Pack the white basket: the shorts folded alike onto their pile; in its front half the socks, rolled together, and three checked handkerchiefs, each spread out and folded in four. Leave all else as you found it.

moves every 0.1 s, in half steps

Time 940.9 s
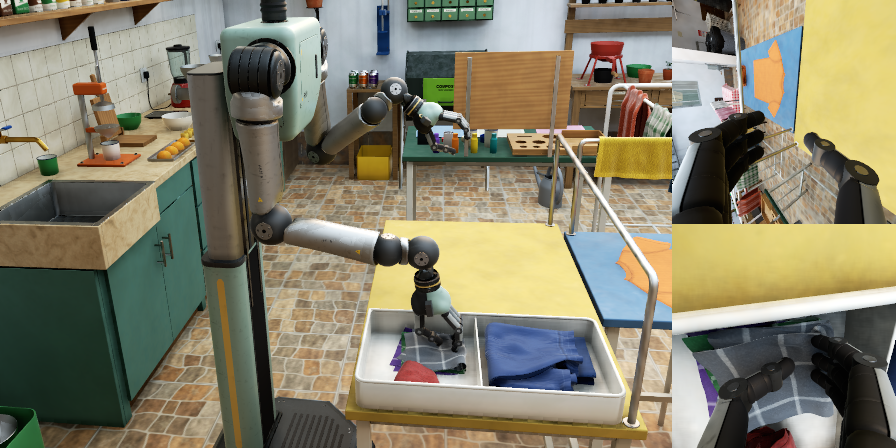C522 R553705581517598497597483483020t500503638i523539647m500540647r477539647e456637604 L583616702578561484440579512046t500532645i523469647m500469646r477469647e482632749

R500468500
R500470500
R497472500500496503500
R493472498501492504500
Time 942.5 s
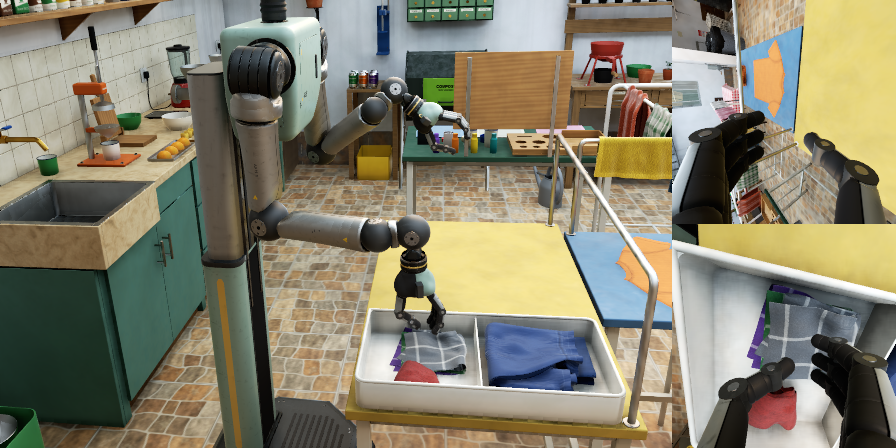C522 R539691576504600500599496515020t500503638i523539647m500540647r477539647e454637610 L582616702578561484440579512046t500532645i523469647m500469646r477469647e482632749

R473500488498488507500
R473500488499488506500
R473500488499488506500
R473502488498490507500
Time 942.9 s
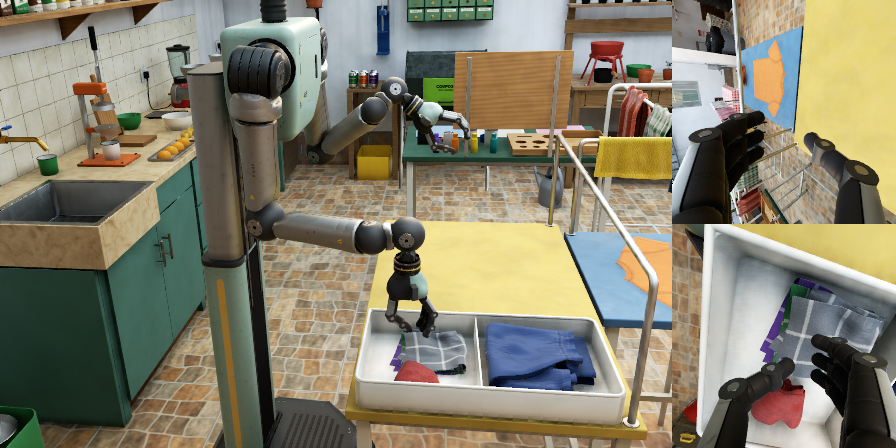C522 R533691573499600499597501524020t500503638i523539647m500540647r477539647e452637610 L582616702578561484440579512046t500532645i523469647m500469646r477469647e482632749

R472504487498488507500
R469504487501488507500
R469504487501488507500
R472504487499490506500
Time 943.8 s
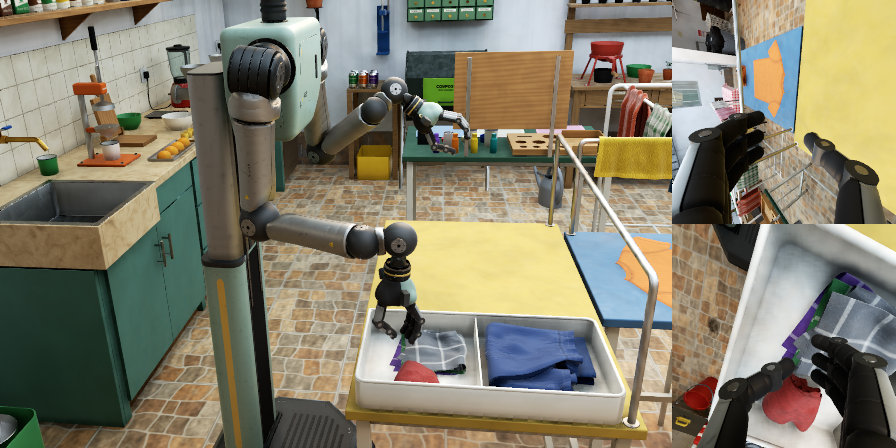C522 R525693569493600497594508534020t500503638i523539647m500540647r477539647e449637609 L583616702578561484440579512046t500532645i523469647m500469646r477469647e482632748

hold
hold
R498500501
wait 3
Rt500498502i500494500m500495500r500495500
Rm500496500r500494499
Ri500494499m500496500
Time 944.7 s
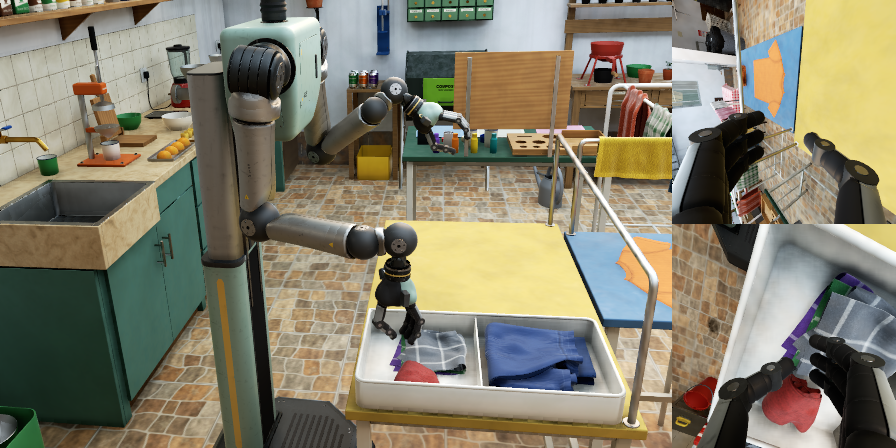C522 R525693570493600498594508534018t500501639i523536647m500537647r477536647e449637609 L583616702578561484440579512046t500532645i523469647m500469646r477469647e482632748

Ri500494499m500496500r500494499
Rt500499500i500494499m500496500r500494499
Ri500494499m500496500r500494499
Ri500494499m500496500r500494499
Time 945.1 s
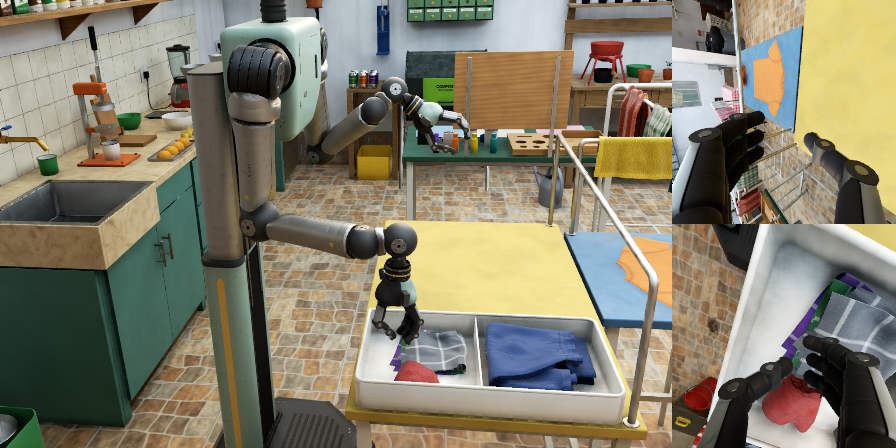C522 R525693570493600498594508534015t500500640i523529646m500533647r477529646e449637609 L583616702578561484440579512046t500532645i523469647m500469646r477469647e482632748

Ri500494499m500496500r500494499
Ri500494499m500496500r500494499
Ri500494498m500496500r500494498
Ri500494498m500496500r500494498
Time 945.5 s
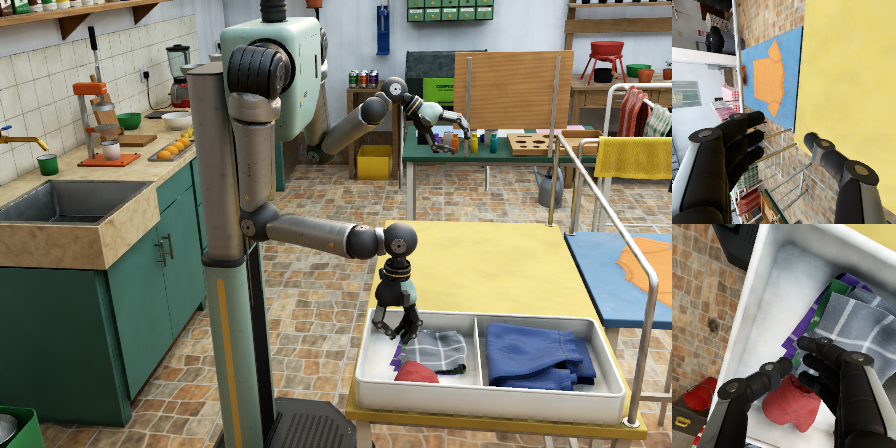C522 R525693570493600498594508534011t500500640i523522645m500529647r477522644e449637609 L583616702578561484440579512046t500532645i523469647m500469646r477469647e482632748

Ri500494498m500496500r500495498
Ri500498501m500496500r500498501
Ri500495498m500496499r500495498
Ri500495498m500496499r500495498
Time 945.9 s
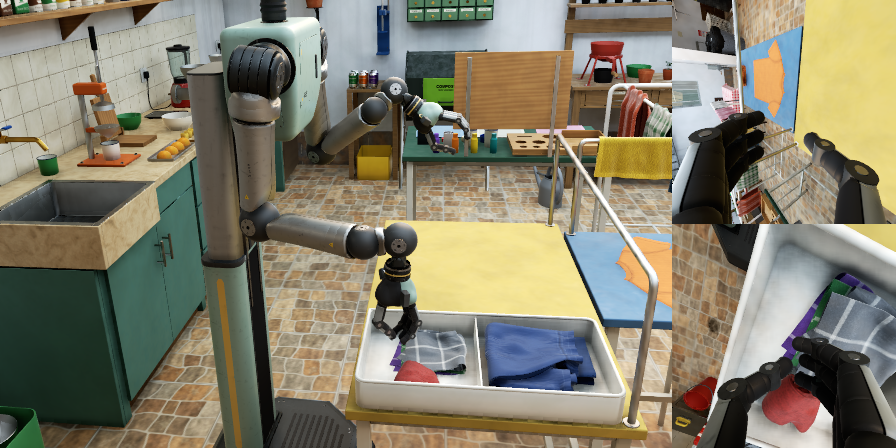C522 R525693570493600498594508534006t500500640i523518644m500524647r477518643e449637609 L583616702578561484440579512046t500532645i523469647m500469646r477469647e482632748

Ri500495498r500495498
Ri500495498m500498500r500495498
Ri500495498r500495498
Ri500495498r500495498
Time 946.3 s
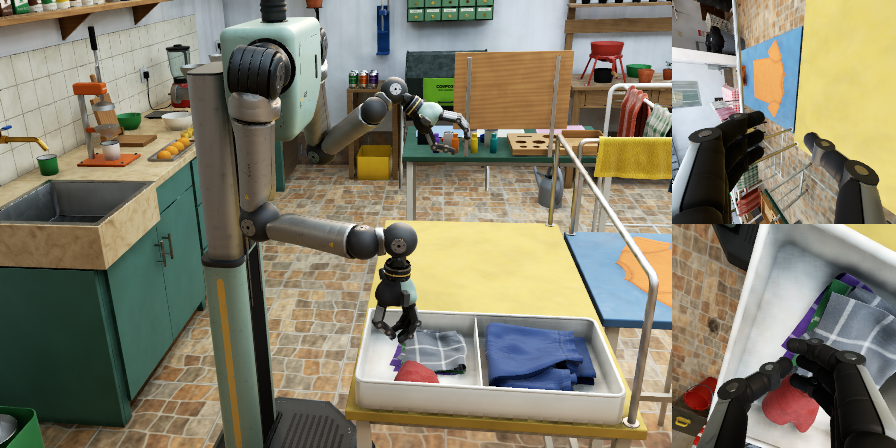C522 R525693570493600498594508534003t500500640i523511641m500521646r477511641e449637609 L583616702578561484440579512046t500532645i523469647m500469646r477469647e482632748

Ri500495498r500495498
Ri500495498r500495498
Ri500495497r500495497
Ri500495497r500495497
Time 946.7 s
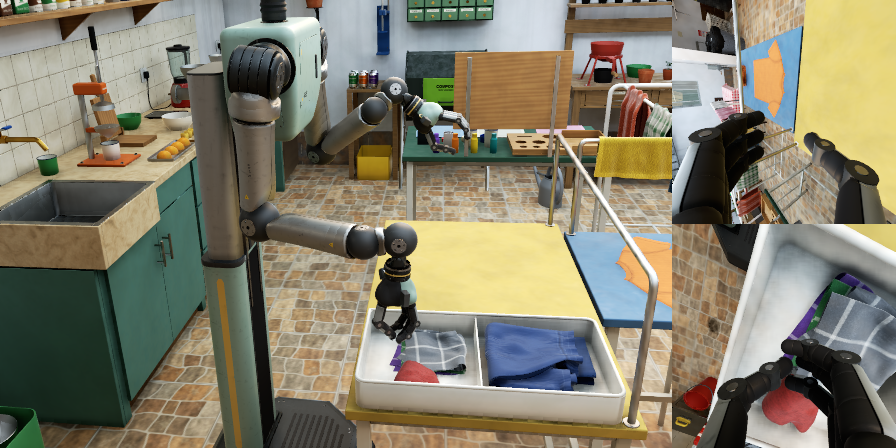C522 R525693570493600498594508534003t500500639i523506639m500521646r477506638e449637609 L583616702578561484440579512046t500532645i523469647m500469646r477469647e482632748

Ri500495497r500495497
Ri500495497r500495497
Ri500495497r500495497
R497504500502500496500i500495497r500495497
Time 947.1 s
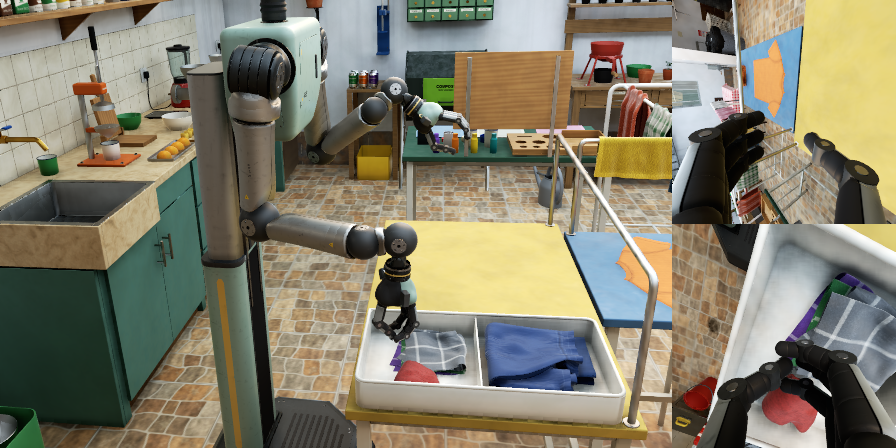C522 R525693570493600498594508534003t500500639i523500635m500521646r477500635e449637609 L583616702578561484440579512046t500532645i523469647m500469646r477469647e482632748

R496508501502500493500i500495497r500496497
R494510499502500493500i500496497r500496497
R496510498502500493500i500496497r500496497
R497510500504500492500i500496497r500496497
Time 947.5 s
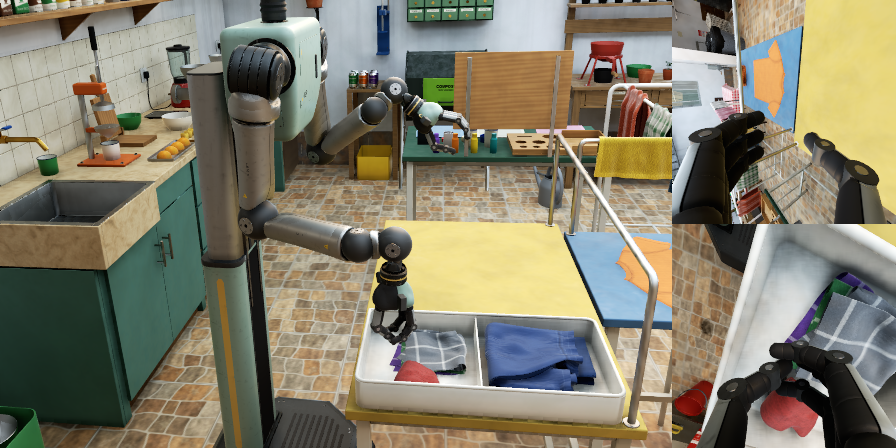C522 R525696570498600499594502534003t500500639i523495632m500521646r477495631e448636612 L582616702578561484440579512046t500532645i523469647m500469646r477469647e482632748

R497510500504500492500i500496497r500496497
R497512500501500492500i500496497r500496497
R497512500501500492500i500496497r500496497
R496510498504500492500i500496496r500496496
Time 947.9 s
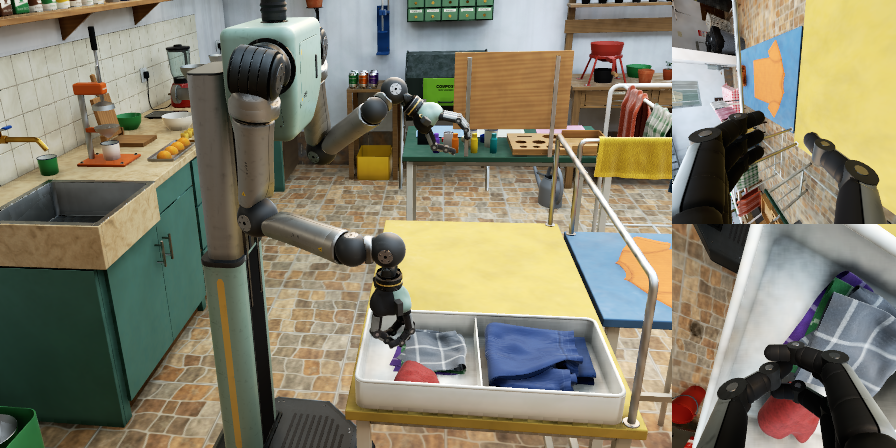C522 R525698569504600501594496534003t500500639i523490628m500521646r477491628e447636615 L583616702578561484440579512046t500532645i523469647m500469646r477469647e482632748

R496510498504500492500i500496496r500496496
R498510501i500496496r500496496
R498510501500500497500i500496496r500496496
R499510498i500496496r500496496
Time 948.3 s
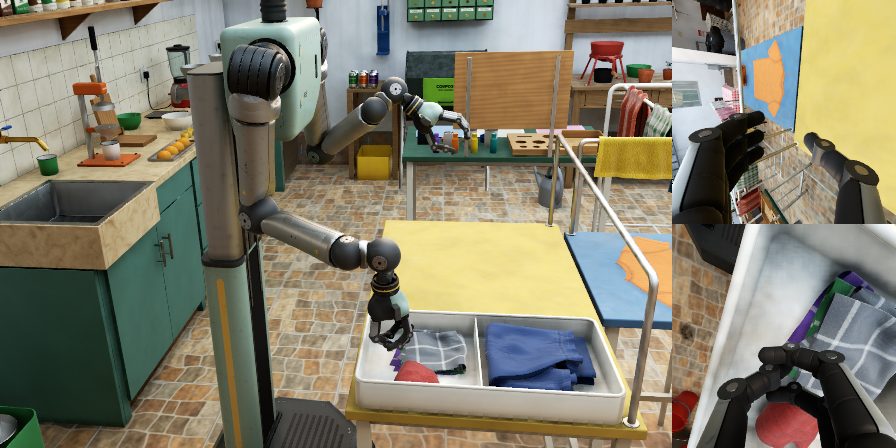C522 R525701569508600503594491534003t500500639i523486624m500521646r477486623e447636618 L583616702578561484440579512046t500532645i523469647m500469646r477469647e482632748

R497512500i500496496r500497496
R497512500i500497496r500497496
R497510500i500497496r500497496
R498510501i500497496r500497496
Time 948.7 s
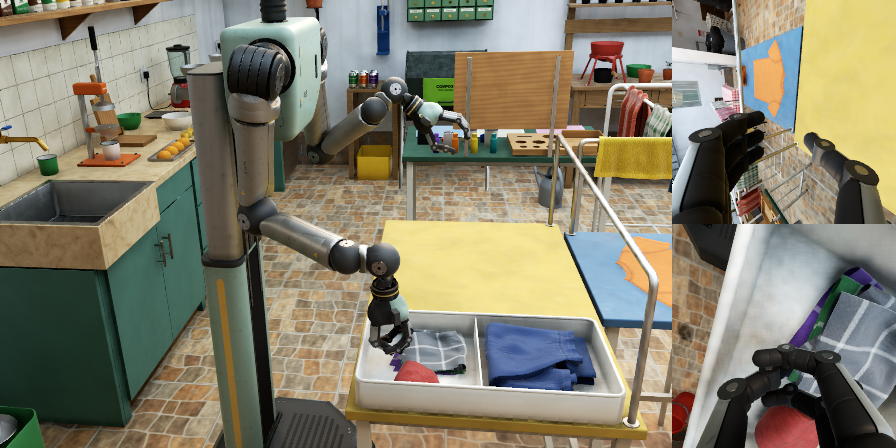C522 R525704569508600503594491534003t500500639i523482619m500521646r477483618e447636617 L582616702578561484440579512046t500532645i523469647m500469646r477469647e482632748

R498510501i500497496r500497496
R499510498i500497496r500497496
R499510498i500497496r500497496
Ri500498497r500497496
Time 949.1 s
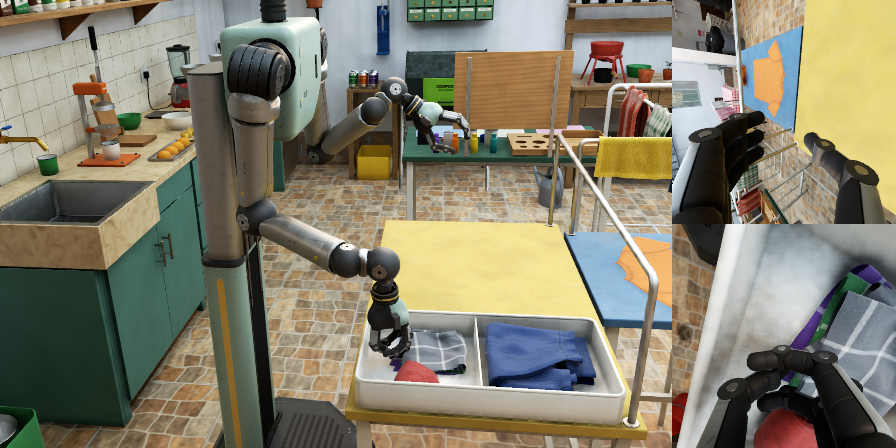C522 R525706569508600503594491534003t500501639i523479614m500521646r477479614e446636615 L582616702578561484440579512046t500532645i523469647m500469646r477469647e482632748

Ri500499497r500498496
Rt500501498
Rt500499500i500500498r500499498
Rt500498500i500500498r500500498
Rt500498500i500500498r500500498
Ri500500498r500500498
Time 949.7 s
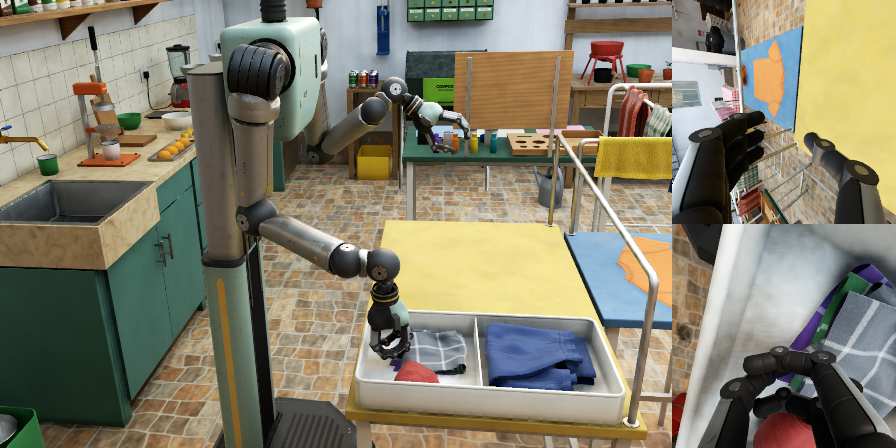C522 R525706569508600503594491534004t500500638i523477610m500521646r477477609e446636615 L582616702578561484440579512046t500532645i523469647m500469646r477469647e482632748

R497500497i500500498r500500498
R498502494t500500499i500500498r500500498
R499502493t500501499i500500498r500500498
R499500493i500500498r500500498
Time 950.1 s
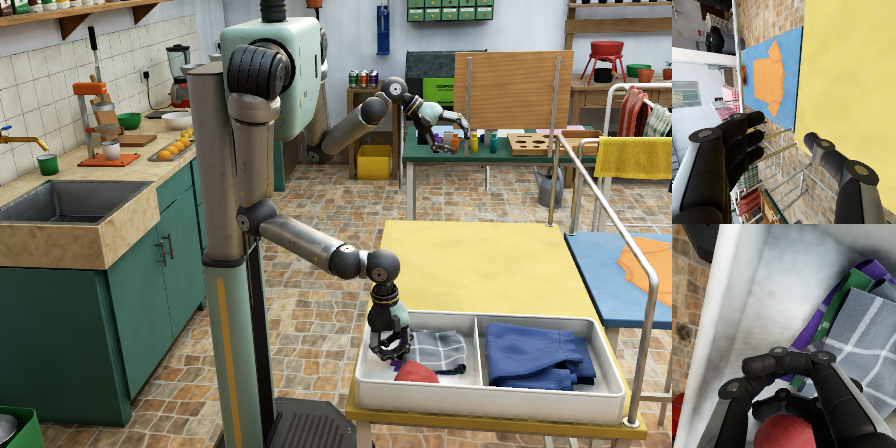C522 R525707568508600503594491534004t500500637i523477608m500521646r477477607e447636615 L582616702578561484440579512046t500532645i523469647m500469646r477469647e482632748

R499498493t500501499i500500498r500500498
R499498493t500501499i500500498r500500498
R498498491i500500498r500500498
R498498491t500501499i500500498r500500498
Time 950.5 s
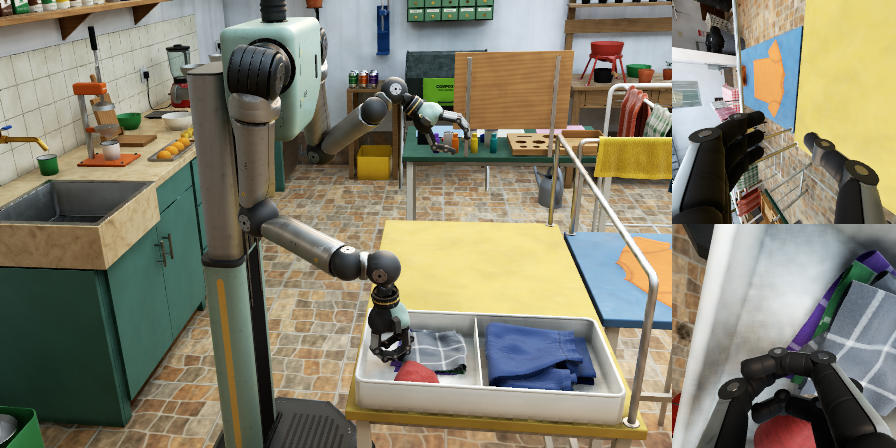C522 R525707567508600503594491534003t500501636i523477605m500521646r477477604e448636615 L583616702578561484440579512046t500532645i523469647m500469646r477469647e482632748

R498500491t500501499i500500498r500500498
R498500491t500501499i500500498r500500498
Rt500501499i500500498r500500498
Rt500501499i500500498r500500498
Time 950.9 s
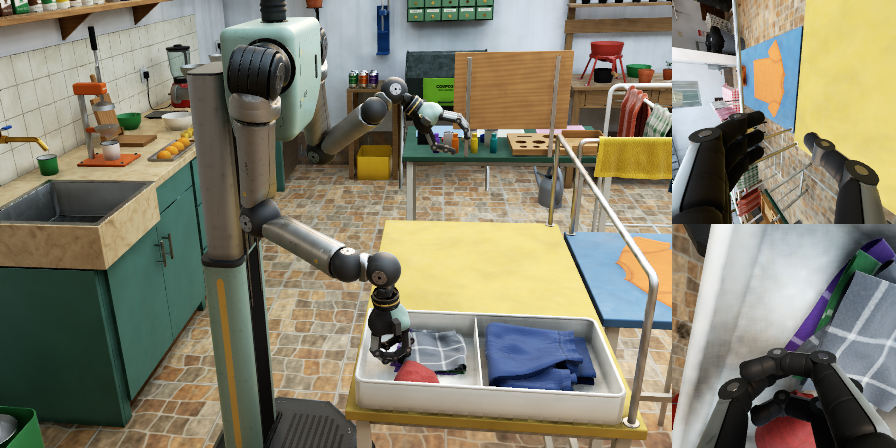C522 R525707565508600503594491534002t500502635i523478602m500521646r477478601e449636614 L582616702578561484440579512046t500532645i523469647m500469646r477469647e482632748

Rt500501499i500500498r500500498
Rt500501499i500500498
Rt500501499i500500498r500500498
Rt500501499i500500498
Rt500501499i500500498r500500498e500502487
Rt500501499
Rt500501499i500500498e502502483
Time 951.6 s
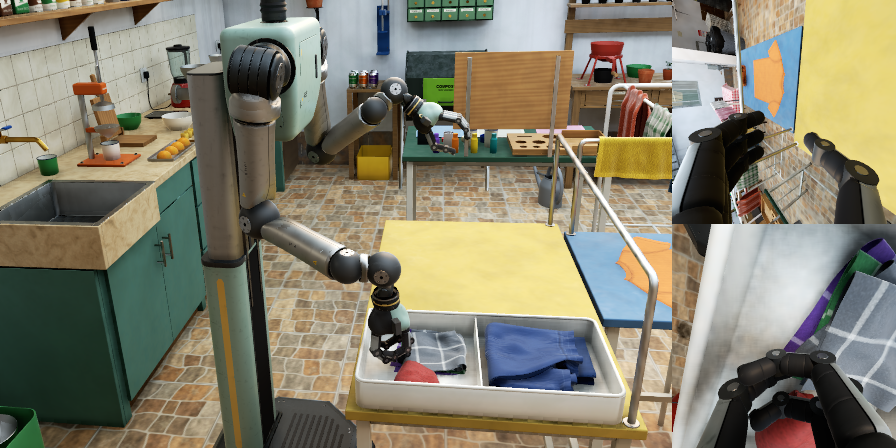C522 R525707565508600503594491534001t500503634i523478599m500521646r477478599e448636613 L582616702578561484440579512046t500532645i523469647m500469646r477469647e482632749

R497494500500500500500t500501499r500501499
R496486498t500501499
R498482501t500501499
R498482501t500501499
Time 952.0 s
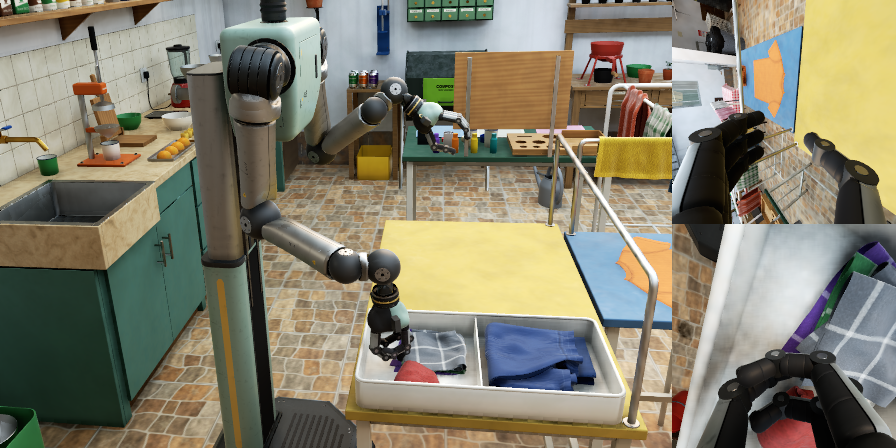C522 R524705565508600503594491534000t500504633i523478598m500521646r477479598e449636613 L582616702578561484440579512046t500532645i523469647m500469646r477469647e482632749

R500484500500498500500t500501499
R500488500500496500500t500501499
R501492504500490497500t500501499
R505492509502484496500t500501499
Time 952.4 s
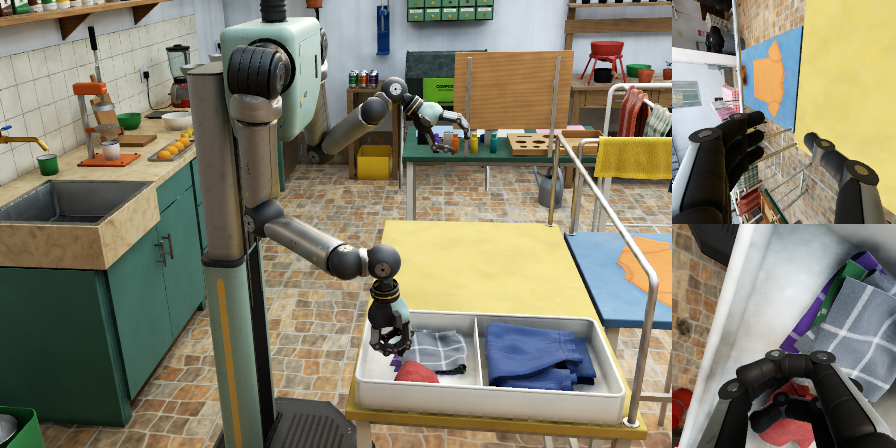C522 R525702565509600503592491538000t500504632i523478598m500521646r477479598e451636615 L583616702578561484440579512046t500532645i523469647m500469646r477469647e482632749

R507494512502482496500t500501499
R508496517502482496500t500501499
R506496513502484496500
R505498509502486496500t500501499
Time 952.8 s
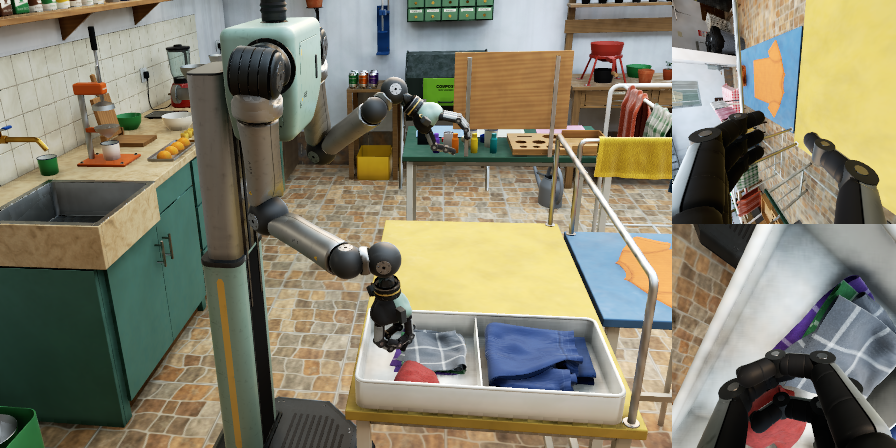C522 R527701568511599506587488548000t500505631i523478598m500521646r477479598e454636617 L583616702578561484440579512046t500532645i523469647m500469646r477469647e482632749

R504504505502490499500
R501510502
R500514500t500501499
R498516501e490504478
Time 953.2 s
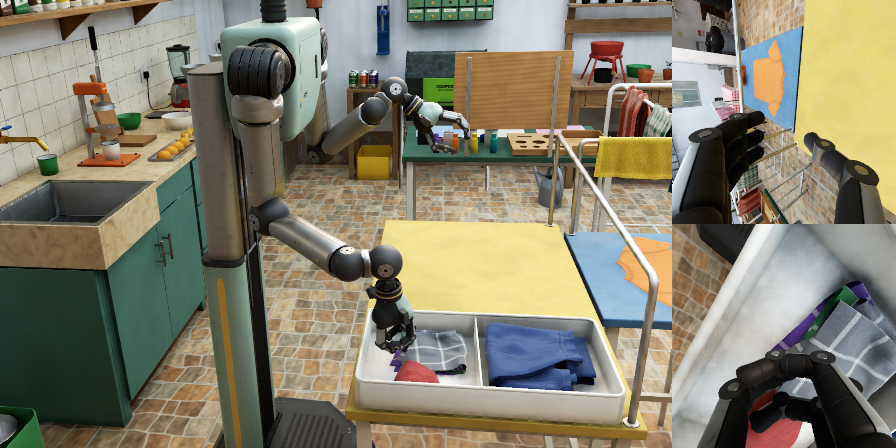C522 R528703569511599507584486553000t500506630i523478598m500521646r477479598e454636616 L583616702578561484440579512046t500532645i523469647m500469646r477469647e482632749

R497514500
R497514500t500500499
R497510500
hold
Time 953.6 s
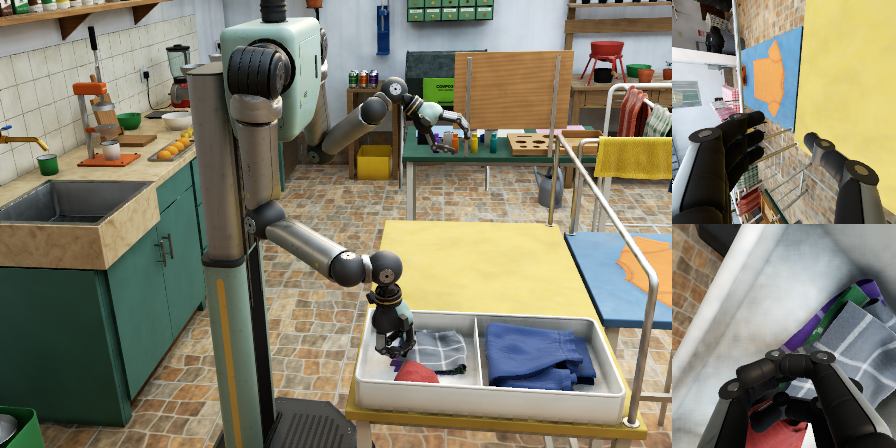C522 R527706569511599507584487553000t500506629i523478598m500521646r477479598e452637612 L582616702578561484440579512046t500532645i523469647m500469646r477469647e482632749

hold
hold
R499496498
R497496497500502497500
